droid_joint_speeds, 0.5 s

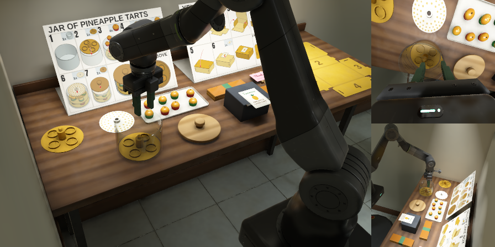R joints -28 42 77 0 60 9, 570 203 129, 1 1 -100, 33 -94 -1, 40. Torso joints 478. Base. Camera -199 518 739, 67 -40 -63, -48 -87 4

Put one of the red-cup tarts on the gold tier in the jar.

[0.31, 0.17, -0.24, 0.01, 0.08, -1.03, 0.64, 0.000, 0.000, 0.000, 0.000]
